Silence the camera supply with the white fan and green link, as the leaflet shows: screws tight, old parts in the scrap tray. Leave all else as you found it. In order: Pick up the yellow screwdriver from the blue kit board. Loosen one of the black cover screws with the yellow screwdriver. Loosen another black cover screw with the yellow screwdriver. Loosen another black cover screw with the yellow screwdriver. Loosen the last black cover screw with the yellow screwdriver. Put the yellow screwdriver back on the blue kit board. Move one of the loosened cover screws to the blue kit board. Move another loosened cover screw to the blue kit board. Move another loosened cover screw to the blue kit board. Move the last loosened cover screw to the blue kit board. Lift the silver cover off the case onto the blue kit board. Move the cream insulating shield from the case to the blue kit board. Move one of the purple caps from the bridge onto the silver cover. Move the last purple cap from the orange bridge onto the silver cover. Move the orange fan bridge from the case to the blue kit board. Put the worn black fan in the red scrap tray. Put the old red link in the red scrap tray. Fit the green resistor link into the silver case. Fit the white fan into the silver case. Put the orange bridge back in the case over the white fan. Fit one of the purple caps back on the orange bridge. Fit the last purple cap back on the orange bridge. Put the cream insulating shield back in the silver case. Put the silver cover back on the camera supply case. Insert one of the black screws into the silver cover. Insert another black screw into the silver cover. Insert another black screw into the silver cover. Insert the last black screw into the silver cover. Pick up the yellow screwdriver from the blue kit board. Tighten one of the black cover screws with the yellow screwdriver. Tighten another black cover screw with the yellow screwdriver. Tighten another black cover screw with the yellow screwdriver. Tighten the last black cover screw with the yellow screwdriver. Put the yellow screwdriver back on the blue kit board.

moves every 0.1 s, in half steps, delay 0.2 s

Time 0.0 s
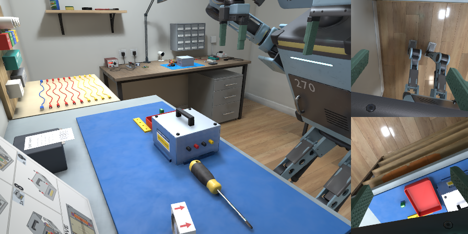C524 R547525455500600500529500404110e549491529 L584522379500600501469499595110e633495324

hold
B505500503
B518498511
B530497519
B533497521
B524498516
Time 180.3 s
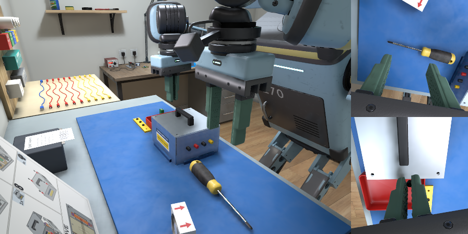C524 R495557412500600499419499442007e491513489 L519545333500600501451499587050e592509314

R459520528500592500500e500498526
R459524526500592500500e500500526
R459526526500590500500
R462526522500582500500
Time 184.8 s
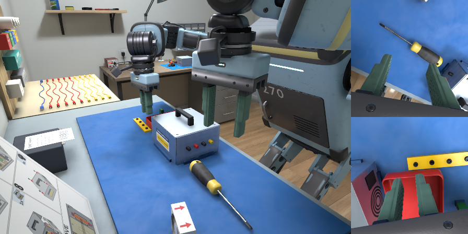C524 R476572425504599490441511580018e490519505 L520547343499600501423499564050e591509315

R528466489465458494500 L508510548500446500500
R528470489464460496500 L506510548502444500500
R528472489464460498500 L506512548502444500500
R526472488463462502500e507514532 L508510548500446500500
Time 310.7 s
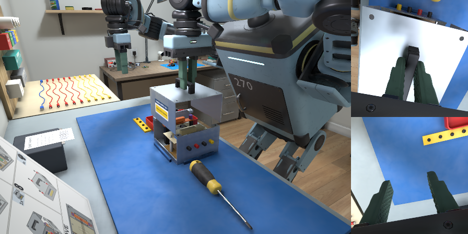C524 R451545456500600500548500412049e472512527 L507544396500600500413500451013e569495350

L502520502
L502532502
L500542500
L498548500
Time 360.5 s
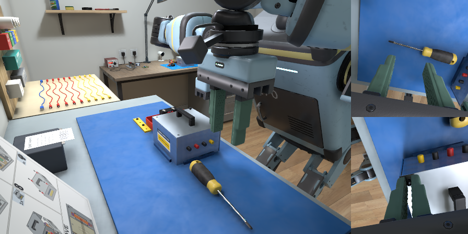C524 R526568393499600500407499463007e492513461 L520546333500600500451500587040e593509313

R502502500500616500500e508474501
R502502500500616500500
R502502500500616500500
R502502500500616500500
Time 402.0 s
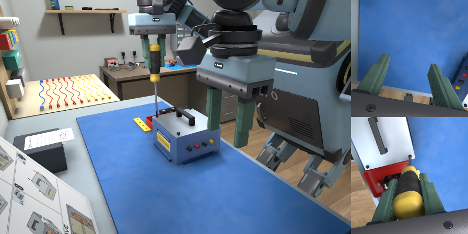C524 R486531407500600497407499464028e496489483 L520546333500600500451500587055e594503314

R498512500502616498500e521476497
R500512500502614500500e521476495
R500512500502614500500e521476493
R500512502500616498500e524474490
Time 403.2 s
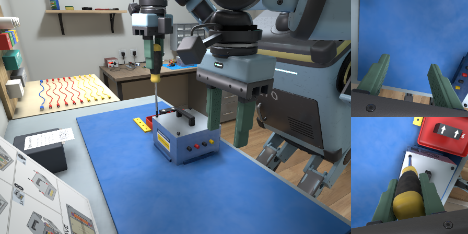C524 R485531407497600500563502578028e507477480 L520546333500600500451500587055e594503314

R502492500500456500500e470530507
R500494500500408500500
R498498500500388500500
R500498498500384498500
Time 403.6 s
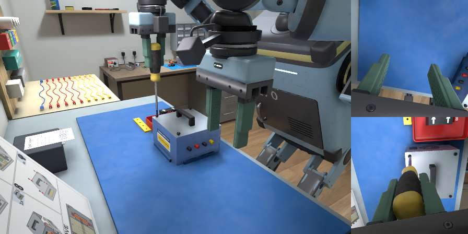C524 R485530407498600501573501569028e504480481 L520546333500600500451500587055e594503314

R500500498500382498500
R500500500500382500500e483522505
R500500500498384500500
R500500500500384500500
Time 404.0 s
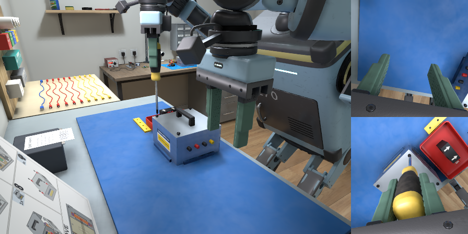C524 R485530407497600500505500600028e498487482 L520546333500600500451500587055e594503314

R500500500500384500500
R502500498500384500500e488520500
R502500498500382500500
R500500500500382500500
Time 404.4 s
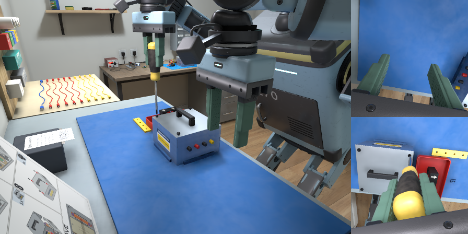C524 R485530407498600498419500558028e494492483 L520546333500600500451500587055e594503314

R500500502500384498500
R500500502500384498500e491518490
R502500500500382500500
R502498498500382500500
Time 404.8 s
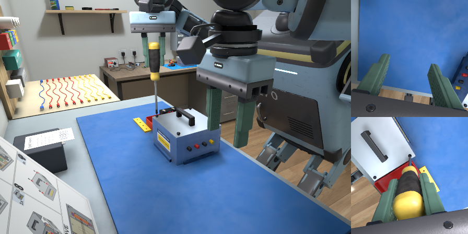C524 R485530407500600497404500473028e492497482 L520546333500600500451500587055e594503314

R500500500500384500500
R500500500500384500500e497510491
R500500502500382500500
R500498502500382500500
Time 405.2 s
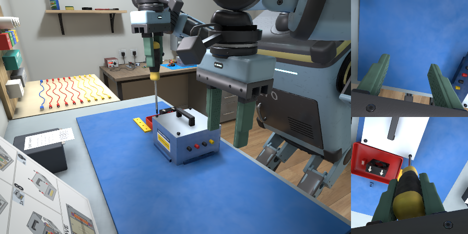C524 R486530407502600499461500408028e490502480 L520546333500600500451500587055e594503314

R500500500500382500500
R500500500500392500500
R500500500500432500500
R500500500
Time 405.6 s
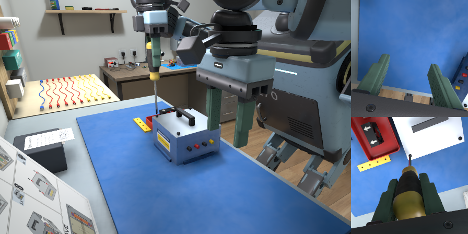C524 R486530407502600501548500412028e489505478 L520546333500600500451500587055e594503314

hold
R500500500500500500500
hold
R500502500
R500510500e501494506
R500518500500508500500e500492510
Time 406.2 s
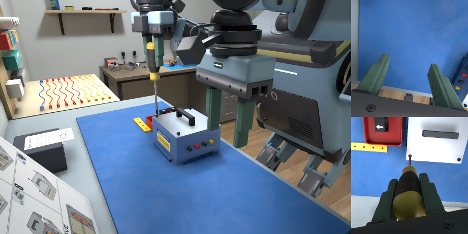C524 R485530407501600501572500430028e489506477 L520546333500600500451500587055e594503314

R500512500500550500500e500494510
R500510498500594500500e503490509
R498510498500614498500e503488507
R498510498500618498500e502490511
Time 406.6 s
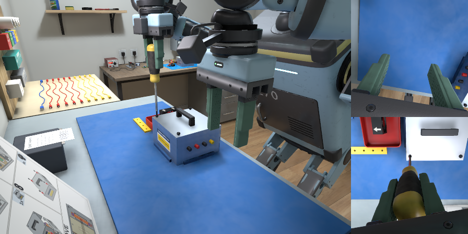C524 R486532407501600501560500420028e489504478 L520546333500600500451500587055e594503314

R500510498500618500500e502490511
R500510498500618500500e504486511
R498510500500618500500e506482511
R498510500500620500500
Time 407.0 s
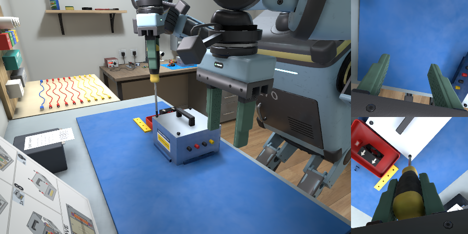C524 R486532407502600499477499403028e490501480 L520546333500600500451500587055e594503314

R498510500500620500500
R498510498500618500500
R498510498502618498500e512478504
R498510500502618500500e513476504
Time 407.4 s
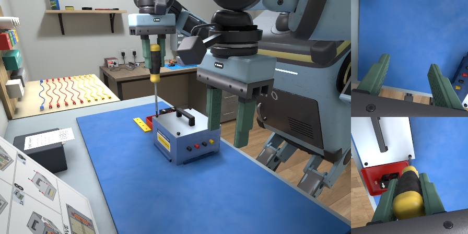C524 R486532407500600497410499457028e492497482 L520546333500600500451500587055e594503314

R500510500500618500500e513476504
R498510500500620500500
R498510500500620500500
R498510500502618498500
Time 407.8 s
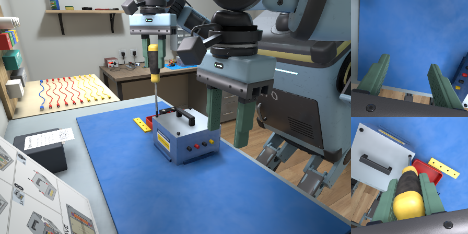C524 R485532407498600497410500543028e495491483 L520546333500600500451500587055e594503314

R500510500502618498500e519474495
R500510500502618500500e521472495
R502510500500618500500e519476493
R500510500500620500500e522476491
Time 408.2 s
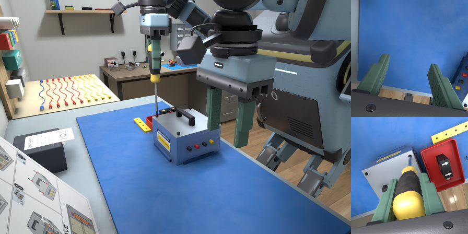C524 R485532407497600499478501597028e498486483 L520546333500600500451500587055e594503314

R500510500500620498500e522476490
R500510500500610498500
R500502500502568500500
R500494500502516500500e496506497
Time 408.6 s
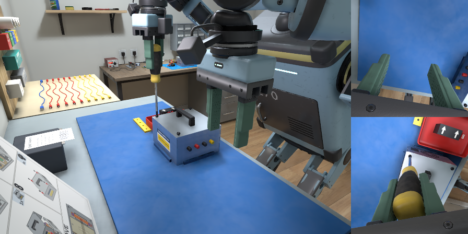C524 R485531407497600500562501578028e503480481 L520546333500600500451500587055e594503314

R500492500500456500500
R500494500500408498500
R500498500500388498500
R500500498500384500500
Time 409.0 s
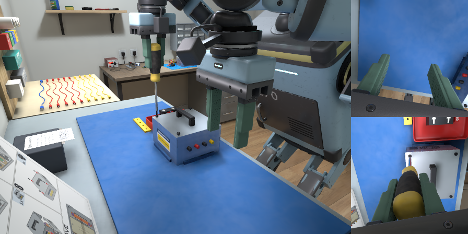C524 R485531407497600501573501569028e503481481 L520546333500600500451500587055e594503314

R500500498500382500500
R500498500500382500500
R500500500500384500500
R500500500500384500500e486522502
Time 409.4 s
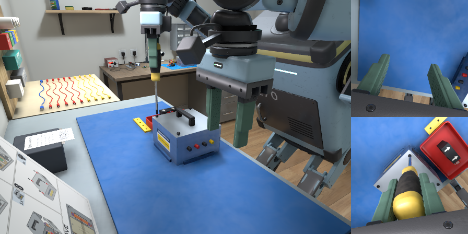C524 R485530407497600500494500600028e498487482 L520546333500600500451500587055e594503314

R502500498500384498500
R502498498500384498500
R500500500500382500500e487522496
R500500500500382500500
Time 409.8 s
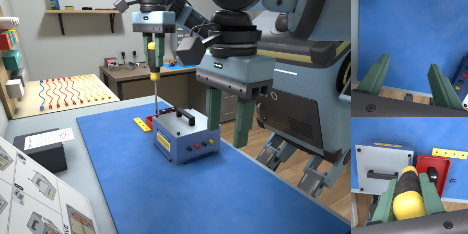C524 R485530407498600498419500558028e494492482 L520546333500600500451500587055e594503314

R502500500500382500500
R500502500500384500500e493516495
R500500500500384498500
R500498500500382498500
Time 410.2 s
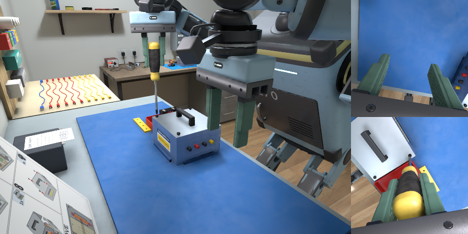C524 R486530407500600497404499472028e491498481 L520546333500600500451500587055e594503314

R500500502500382500500
R500500500500384500500
R502500500500384500500e497512493
R502500500500382500500
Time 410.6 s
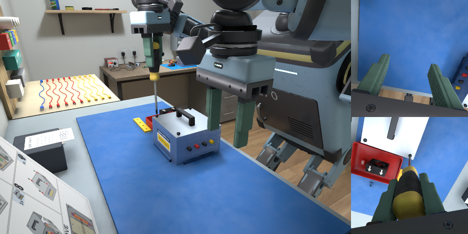C524 R485530407502600499461500408028e490502480 L520546333500600500451500587055e594503314

R500500500500382500500
R500500500500390500500
R500500502500432500500
hold
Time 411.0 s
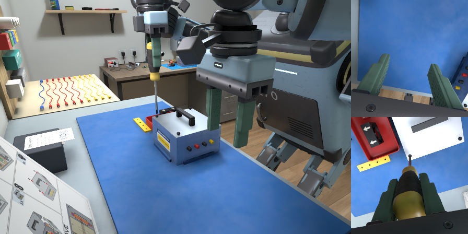C524 R486530407502600501548500412028e489505477 L520546333500600500451500587055e594503314

hold
R500500500500500500500
hold
R500502500
R500510498e501494504
R498516498500508500500e501494508
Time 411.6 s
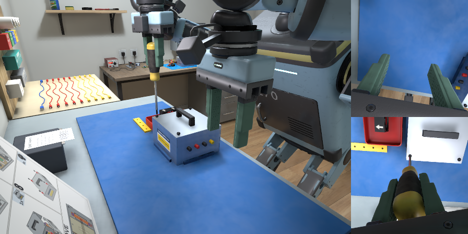C524 R486530407501600501572500430028e489506477 L520546333500600500451500587055e594503314

R500512500500548500500e501492508
R500510500500594500500e502490512
R498510498500614500500e502490511
R498510498500618498500e503490509
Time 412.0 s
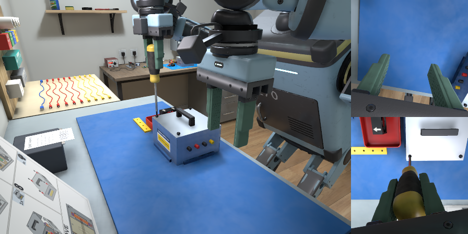C524 R486532407501600501560500420028e489505478 L520546333500600500451500587055e594503314

R498510498500618500500e504486511
R500510498500618500500
R498510500500620500500
R498510500500620498500
